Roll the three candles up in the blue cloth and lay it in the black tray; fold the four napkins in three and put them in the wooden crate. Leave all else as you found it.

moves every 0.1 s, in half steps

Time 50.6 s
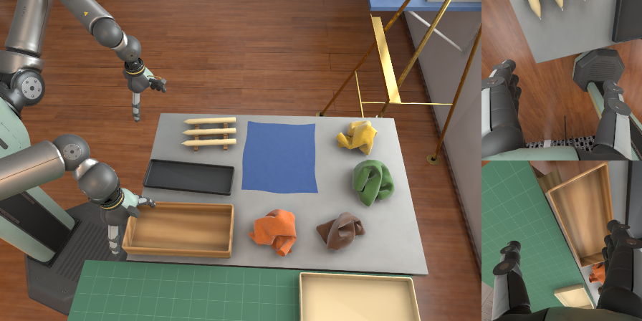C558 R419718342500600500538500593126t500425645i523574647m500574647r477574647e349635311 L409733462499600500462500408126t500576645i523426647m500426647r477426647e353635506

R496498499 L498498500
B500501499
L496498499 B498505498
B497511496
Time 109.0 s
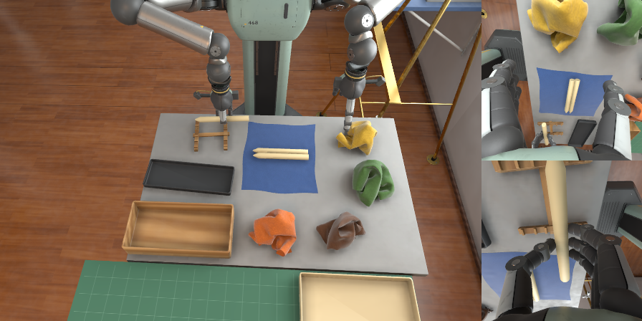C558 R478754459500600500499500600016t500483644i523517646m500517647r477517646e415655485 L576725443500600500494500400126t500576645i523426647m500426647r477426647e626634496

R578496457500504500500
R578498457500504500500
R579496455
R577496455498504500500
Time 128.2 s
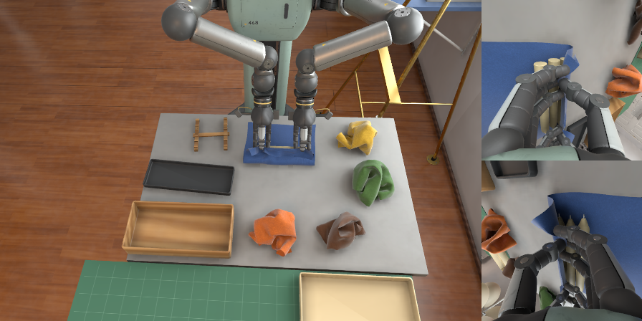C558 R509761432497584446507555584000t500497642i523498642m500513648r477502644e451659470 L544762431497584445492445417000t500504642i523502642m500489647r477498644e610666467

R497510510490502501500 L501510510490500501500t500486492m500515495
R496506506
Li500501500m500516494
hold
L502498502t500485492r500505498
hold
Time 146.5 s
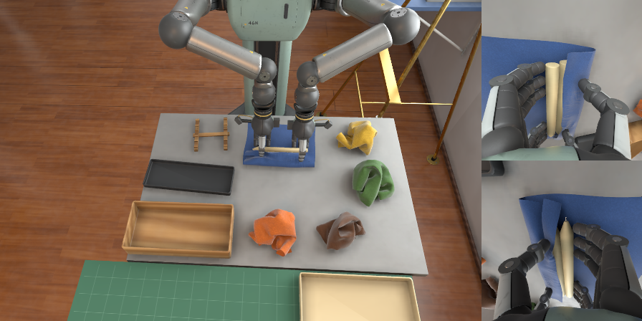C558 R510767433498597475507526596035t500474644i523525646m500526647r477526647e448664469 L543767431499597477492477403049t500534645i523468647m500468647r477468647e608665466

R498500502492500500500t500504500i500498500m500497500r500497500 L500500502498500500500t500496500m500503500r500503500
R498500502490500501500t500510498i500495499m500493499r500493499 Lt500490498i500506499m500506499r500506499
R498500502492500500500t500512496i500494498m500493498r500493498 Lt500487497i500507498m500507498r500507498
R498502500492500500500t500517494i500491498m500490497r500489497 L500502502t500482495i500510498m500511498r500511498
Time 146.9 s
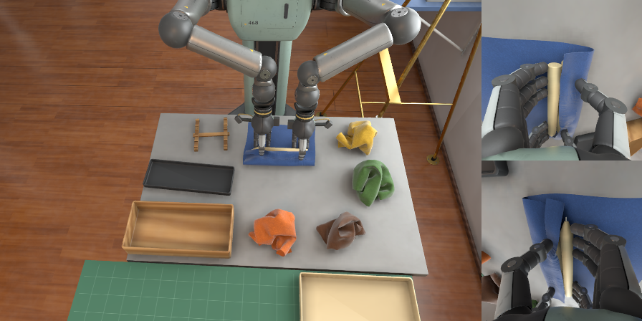C558 R510766433498595469507531595026t500479643i523520645m500523646r477522646e448664469 L543767431498597476492476403038t500528644i523473646m500472646r477472646e608665466

R498502500494500500500t500513496 Lt500484495i500509498
R500502500494500500500t500505499i500497500m500495499r500495499 L500500500498500500500t500491498i500506499m500507499r500507499
R500502500494500500500t500498502i500500501m500499501r500499501 L500500500496500500500t500498501i500503500m500504500r500503500
R500498502496500500500t500495503 L500500502492500500500t500503503i500501501m500501501r500501501
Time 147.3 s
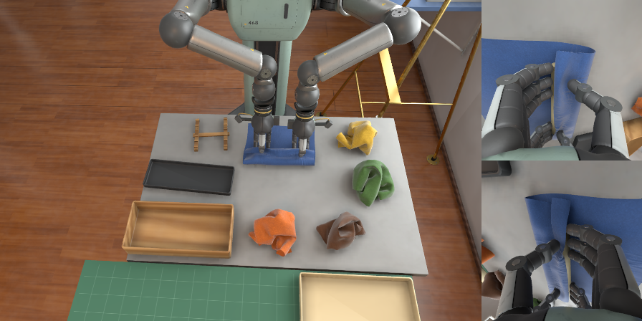C558 R510766433498593464507536593011t500488641i523515645m500517645r477516645e448664469 L543767431498597474492474404021t500518641i523479645m500479645r477479645e608665467

R498500500496500500500 L500500502488500501500
Rt500499501m500499500r500499500 L500500502488500501500t500501502i500501501m500501501r500501501
R500500500498500500500t500501501i500499500m500498500r500498500 L500500502490500501500t500499500m500502500r500502500
Rt500499501m500499500 L500500502492500500500t500498500i500502500
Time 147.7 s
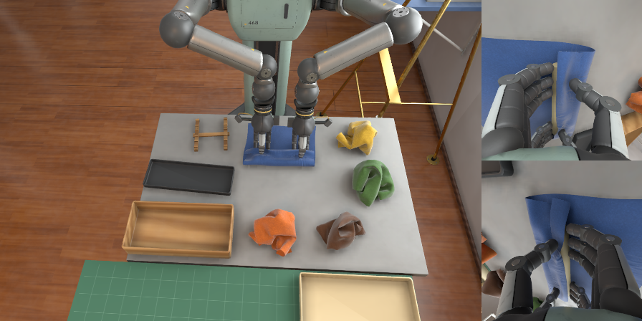C558 R510766433498593462507538592013t500486643i523516645m500517645r477516646e448664469 L543766431498594467492467406023t500520644i523480646m500480646r477480646e609665467

R498502502t500499501 L500500502494500500500i500502500m500502500r500502500
R498502502t500500501i500499500m500499500 L500498502496500500500t500498500i500502500m500502500r500502500
Lt500498500i500502500m500502500r500502500
Rt500501500m500499500r500499500 Lt500503502i500499501m500499501r500499501
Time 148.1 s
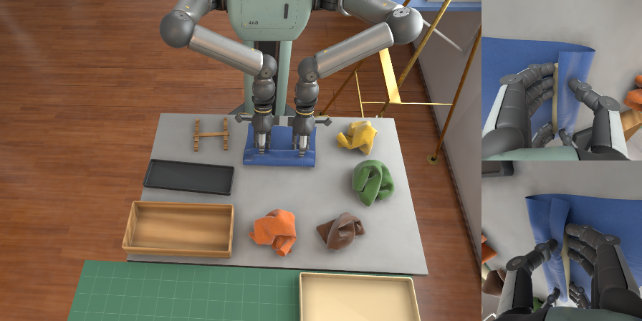C558 R510766433498592462507538592013t500485643i523515645m500516646r477516646e448664469 L543766431497593464492464407020t500519644i523481646m500481646r477481646e610666467

Ri500499500m500498500r500498500
Rt500496502i500502501m500500501r500501501 Lt500504501
Lt500503501m500499500
Rt500495502m500501501
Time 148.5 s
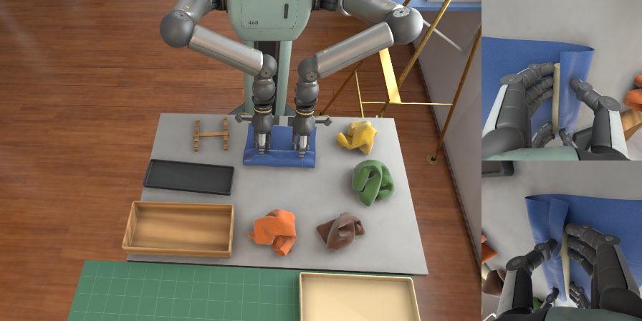C558 R510766433498592462507538592015t500484644i523516646m500516646r477516647e448664469 L543766431497593464492464407024t500522645i523481647m500480647r477480647e610666467

Rt500496502
hold
hold
Lt500499500
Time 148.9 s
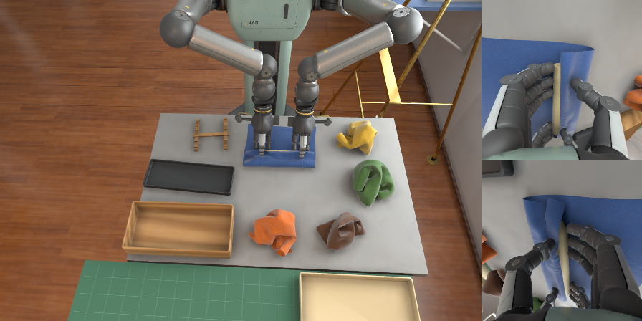C558 R510766433498592462507538592018t500481645i523516646m500517647r477516647e448664469 L543766431497593464492464407025t500523646i523481647m500480647r477480647e610666467

R500502500500500500500
R500502502494500500500
R498502502490500501500
R498500504486500501500t500499500
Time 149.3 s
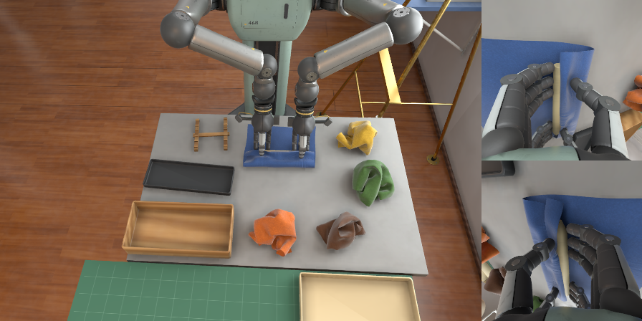C558 R510767433497591458507542591019t500480646i523516646m500517647r477516647e449664469 L543766431497593464492464407025t500522646i523481647m500480647r477480647e610665467

R498498504486500499500i500501501m500501500r500501500 Lt500499499
R500498504486500499500
R500496502490500501500t500500499i500502500r500502500
R500496500500500500500t500499499i500502500m500502500r500502500
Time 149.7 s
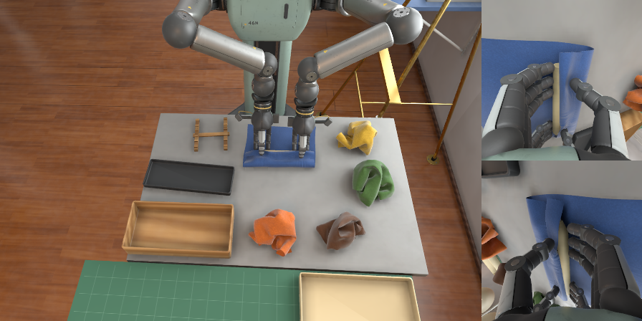C558 R510766433497586450507550586020t500480646i523517647m500517647r477517647e450664469 L543766431497593464492464407024t500522645i523480647m500480647r477480647e610665467

R498498498510502499500t500500499i500501500m500501500
R498500496514502499500t500498500i500502500m500502500r500502500 L498500502
R500500496514500499500t500499500i500501500r500501500
R500500498514498499500
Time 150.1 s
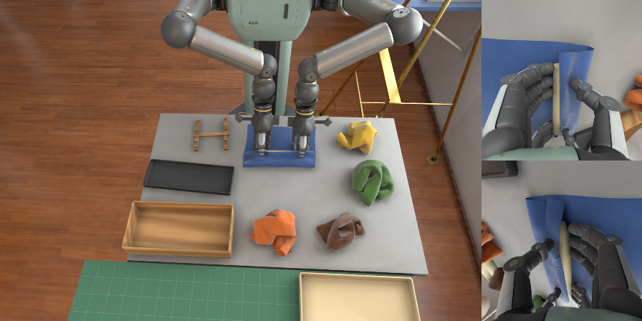C558 R509767432497590457508543590023t500479645i523519647m500519647r477519647e449664469 L543767431497593464492464407024t500521645i523480647m500480647r477480647e610666467

R500500500512500499500
R500502502508500500500
hold
hold
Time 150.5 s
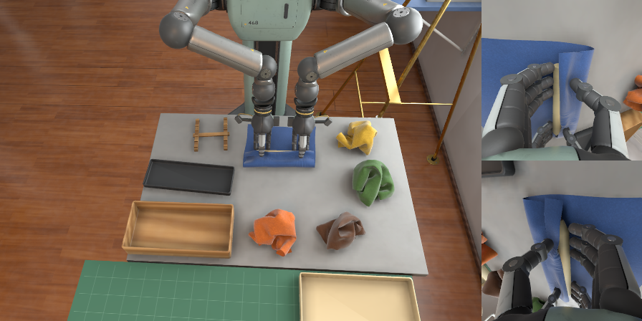C558 R510766432498593463507537592024t500478645i523519647m500520647r477519647e448664469 L543767431497593464492464407024t500522645i523480647m500480647r477480647e610666467

Ri500499500m500499500r500499500 Li500501500m500501500r500501500
R498502504t500502500 L500500504498500500500
R498502506t500505499i500497499m500497499r500497499 L500504508496498498500t500496499i500503499m500503499r500503499
R500502508500500500500t500503500i500499500m500498500r500498500 L501504510496498498500t500499501i500502500m500502500r500502500
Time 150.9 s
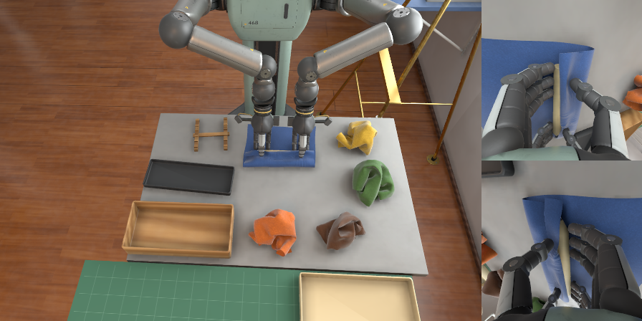C558 R509766433498593463507537592022t500479645i523518647m500519647r477518647e448664469 L543767432498593462493462408023t500521644i523481647m500481647r477481647e609666467

R501502510t500505499i500497499m500497499r500497499 L501500510t500498500
R501502510t500500501i500499500m500499500r500499500 L500500508t500493498i500504499m500504499r500504499
R500500508t500502500i500499500m500499500r500499500 L500502508502500500500t500499500i500502500m500502500r500502500
R498500508498500500500t500506498i500497499m500496499r500497499 L501500510498500500500t500499500i500501500m500501500r500501500
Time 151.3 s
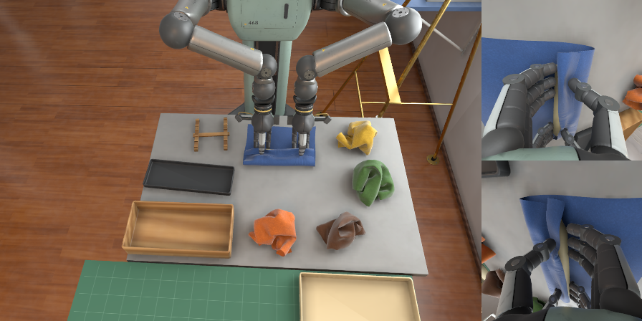C558 R510767434498593463507537592017t500482645i523516646m500517646r477516646e448664469 L544767433498592462493462408017t500519644i523484646m500484646r477484646e609666467

R498500508492500500500t500501500i500500501m500500501r500500501 L501500512492500500500t500496499i500502499m500502499r500502499
R499500510488500501500t500505498i500498499m500498499r500498499 L501500510488500501500t500494498i500503499m500503499r500503499
R501500512486500501500t500504499 L499498510486500501500t500494498r500503499
R501500512486500501500t500505499i500498499m500497499r500497499 L499498510486500501500t500495498i500503499m500503499r500503499
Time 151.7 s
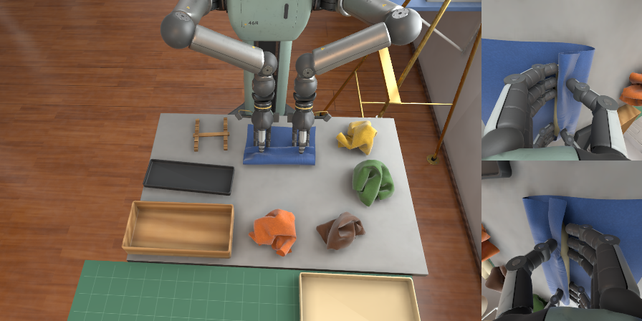C558 R510767435497590457507543590014t500484644i523515646m500515646r477515646e449664469 L544767435498590456493456411013t500516643i523486646m500486646r477486646e609666467

R501500510486500501500t500503499i500499500m500498500r500498500 L501500512486500501500t500499500i500501500m500501500r500502500
R499502510486500501500r500499500 L501502510486500501500t500499500i500501500m500501500
R499502510486500501500r500499500 L501502510486500499500t500499500r500501500
R501502510486500501500t500502500i500499500 L499500510486500499500t500498500i500501500m500501500r500502500
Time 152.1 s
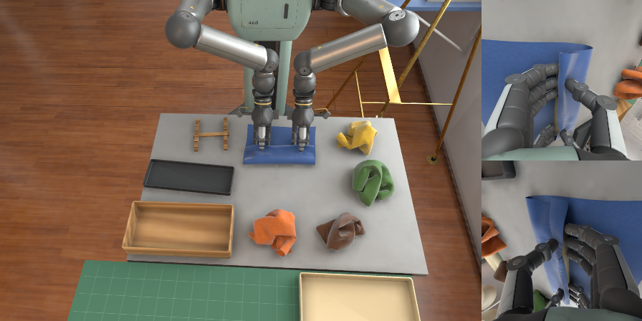C558 R510767437497585448507553585011t500486643i523514646m500514646r477514646e453664469 L544767436497584447493447416009t500514643i523488645m500487645r477487646e607667466

R501502510486500501500t500503500m500499500r500499500 L499500510486500501500
R499502510486500501500t500504500i500498500m500498500r500498500 L499502510486500501500t500497500i500502500m500502500
R501502510486500501500t500505499i500498500 L499502510488500501500t500496499i500502500m500502500r500502499
R498502508490500501500t500500502i500499501m500499501r500499501 L500500508492500500500t500495498i500503499m500503499r500503499
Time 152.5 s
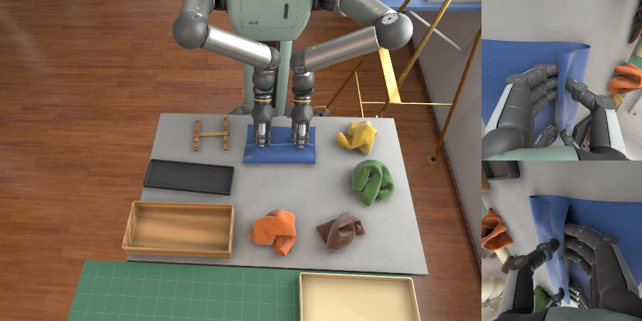C558 R510767439497578438507562578007t500488643i523512646m500512646r477512646e458664468 L544767438497578437494437422006t500512643i523489645m500489645r477489646e602668464

Rt500502500i500499500m500498500r500499500 L500500504496500500500t500494498i500503499m500503499r500503499
Rt500509496i500496498m500494498r500495498 Li500503499m500503499r500503499
Rt500514494i500493498m500492497r500493497 Lt500495498m500503499r500503499
Rt500509497i500496499m500496499r500496499 Lt500499500i500500501m500502500r500501500
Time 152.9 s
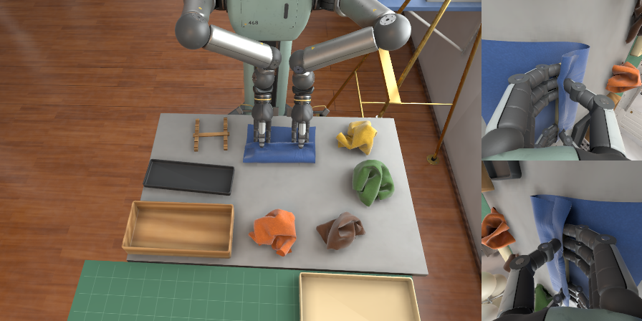C558 R510767439497577436506564577002t500490643i523510645m500510646r477509645e459665468 L544767439497577436494436423002t500509642i523492645m500490645r477491645e602668464

R500502502t500500501i500502501m500500501r500501501 Lt500501501i500498501m500501500r500499501
Rt500498501
Lt500500501i500500501r500500501
Rt500499501 Lt500499500i500501500m500502500r500501500
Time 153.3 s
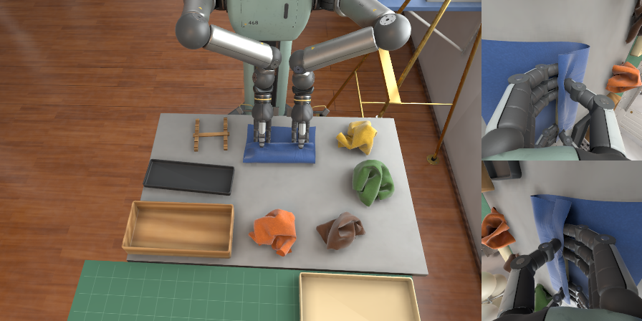C558 R510767440496577436506564577002t500490643i523510645m500509647r477509646e460665468 L544767439497577436494436423003t500511643i523491646m500490646r477491646e602668464

Rt500499501i500501501r500501501 Lt500497499i500502499
Rm500501500 Lt500496499i500503499m500503499r500502499
Lm500503499
Rt500498500i500501500m500502500r500502500 Lt500498500i500500501m500502500r500501500
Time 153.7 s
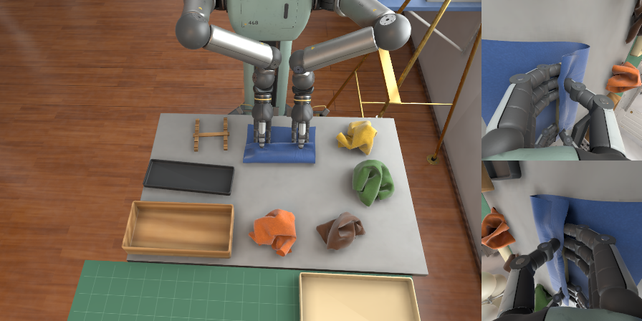C558 R510767440496577436506564577004t500489644i523511646m500510647r477510646e460665468 L544767439497577436494436424002t500510643i523493645m500490646r477492645e602668464

Rt500498501 Lt500500501m500501500r500499501
Rt500498501 Lt500503501i500497501m500499500r500497501
Rt500498501 Lt500503501r500498501
Lt500502501m500500501
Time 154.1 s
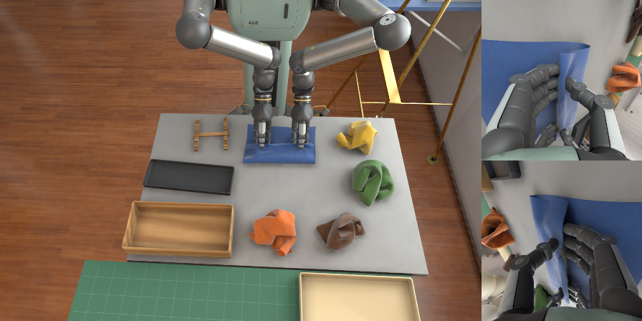C558 R510767440496577436506564577008t500486645i523512646m500511647r477512646e460665468 L544767439497577436494436423005t500512644i523491646m500490646r477491646e601668464

hold
Lm500501500
hold
Rt500501499
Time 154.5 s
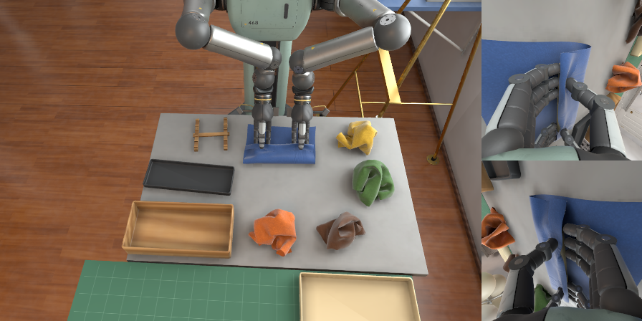C558 R510767439496577437506564577009t500485645i523512646m500511647r477512646e460665468 L544767439497577436494436423006t500514645i523490646m500490647r477490646e601668464

hold
hold
Rt500502500
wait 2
L498500502e508522498
Le512528497
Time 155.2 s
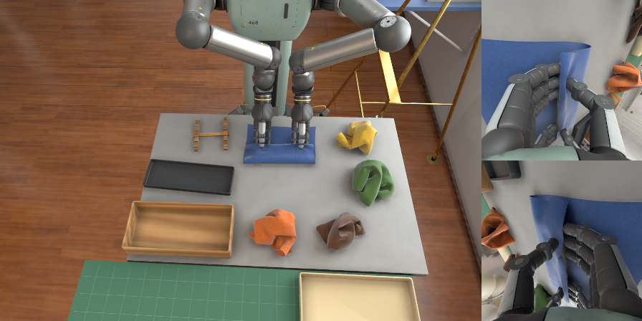C558 R510767439496577437507564577008t500486645i523512646m500511647r477512646e460665468 L544767439497577436494436423005t500514645i523490646m500490646r477490646e602669463

hold
hold
R498498502t500502499 L498498502
hold
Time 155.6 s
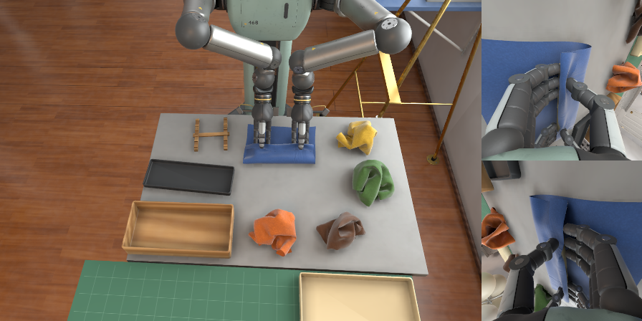C558 R510767440496577437506563577007t500487645i523512646m500511647r477512646e460665468 L544767439497577436494436423005t500514645i523490646m500490646r477490646e603671463

hold
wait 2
Rt500501500m500499500r500499500 Lt500498500i500501500r500501500
Rt500504500i500496500m500495500r500496500 Lt500495498i500503499m500502499r500503499
Lt500491496i500505498m500504498r500505498
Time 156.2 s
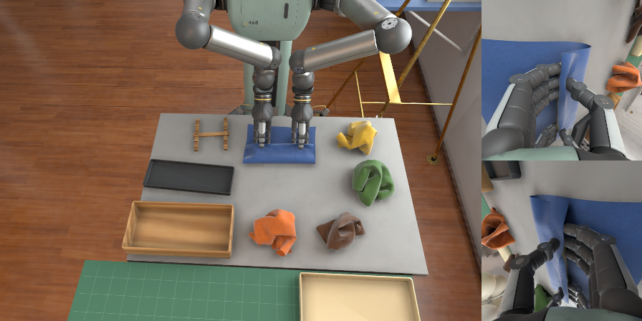C558 R510767439496577437506563577005t500488645i523511646m500510647r477511646e459664468 L544767439497577436494436423004t500513645i523491646m500491646r477491646e603671463

Rt500504500i500496500m500495500r500495500 Lt500488495i500506498m500506498r500506498
Rt500504500i500496500m500495500r500495500
Rt500505500i500496500m500494500r500495500 Lt500492497
Rt500501500i500496500m500493499r500495500 Lt500497499i500500501m500504499r500500501
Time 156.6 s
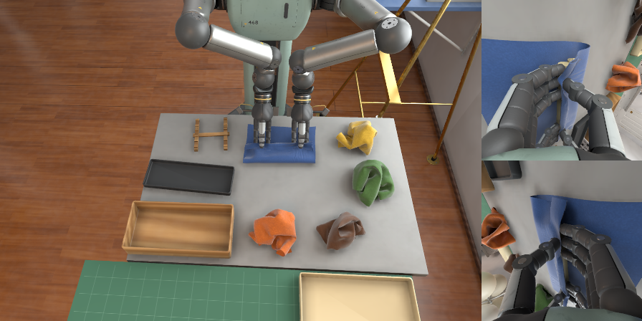C558 R510766440496577436507564577000t500489646i523506646m500507648r477505647e459664468 L544767439497577436494436424000t500508643i523496645m500491646r477496645e603671463

Rt500500499i500496500r500495500 Lt500499500i500498501m500503499r500498501
Rt500501499i500495500m500497498 Lr500499501
Rt500505498i500500499m500496498r500499499 Li500499501
Rt500510496i500499499m500494497r500498498 Lt500497499m500504499
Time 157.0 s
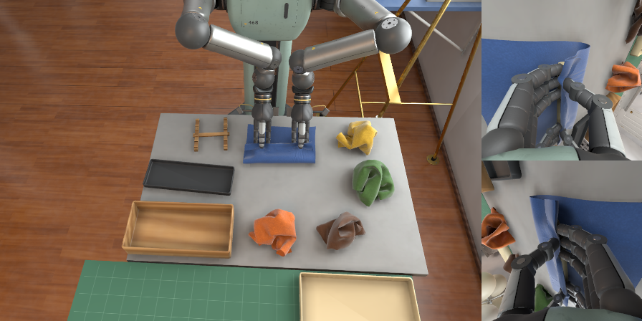C558 R510766440496577437506564577000t500488646i523502646m500505648r477501646e459664468 L544767439497577436494436424001t500509643i523494646m500491647r477495646e603671463

Rt500509497 Li500501500r500501499
Rt500510496 Lt500495498i500502499m500505498
Rt500510496i500499499m500493497 Lt500498500i500501500m500504499
Rt500511496m500492497r500498499
Rt500511495i500498499
Rt500512495m500491497 Lt500496498i500501499
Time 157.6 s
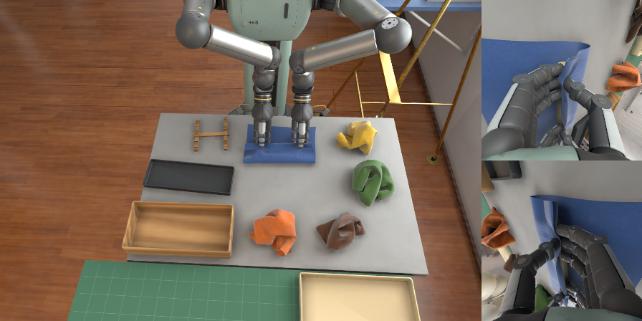C558 R510766440496577436506564577000t500489645i523501645m500506648r477500645e459664468 L544767439497577436494436424001t500509644i523495646m500491647r477495645e603671463

Rt500513494m500490496r500497499 Lt500495498m500505498r500501500
Ri500498500 Lt500494498i500502499
Rt500514494 Lt500496499i500501500
Rt500515493i500498499m500489495r500497499 Lt500495498
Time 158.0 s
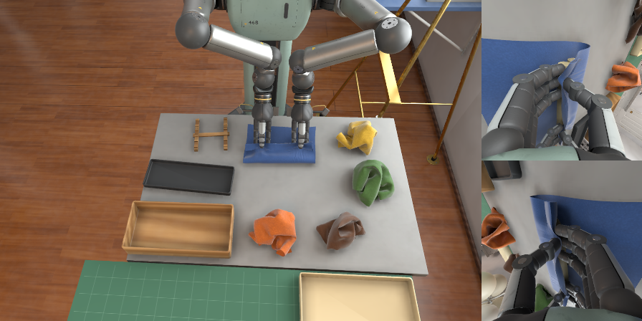C558 R510766439496577436506564577000t500490645i523500645m500506648r477499645e459664468 L544767439497577436494436424000t500509644i523496645m500491647r477496645e603671463

Lt500497499i500499500m500504498
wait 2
Lt500496499i500501500
Lt500495498m500505498
Lm500506498
R500496500e502492502 L500496500e500492502
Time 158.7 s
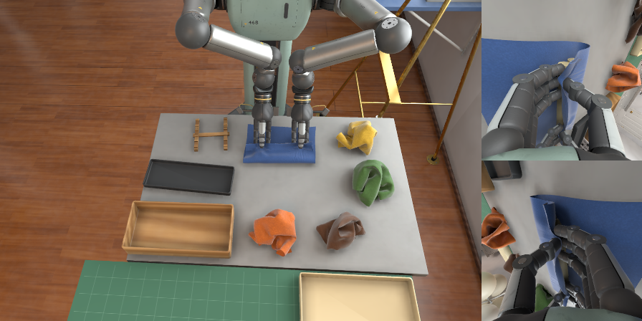C558 R510766439496577436506564577000t500490645i523499644m500507648r477498645e459664468 L544767439497577436494436424000t500509644i523495645m500491647r477496645e603671463

R500492496e504480506 L500490496t500497499i500499500m500504499e498480504
R498484494e502474508 L500484494e498474506
R500478492e498474508 L499480490i500501500e502474508
R499476486t500513494e488480507 L497478486502500500500t500496499i500501500m500505498
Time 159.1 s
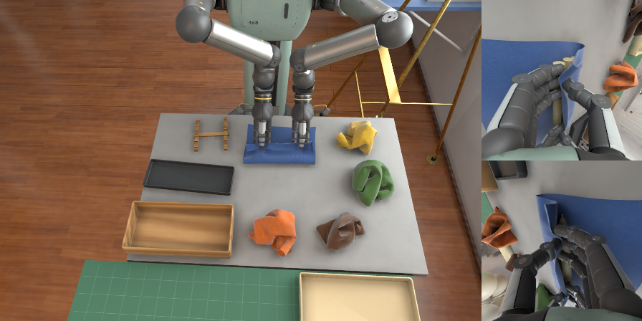C558 R510764438496577437506564577000t500491645i523499644m500507648r477498645e460659470 L544764437497577436494436423000t500508644i523495645m500491647r477496645e602665464

R497480480502500500500e478488505 L499478482504500500500t500496498
R497482476506500500500 L499480476504500500500t500495498i500502500m500506498r500502500
R499482476506500500500 L498482474506500500500t500494497i500502499r500502499
R499484476506500500500 L499484476506500500500t500493497i500502499m500507497
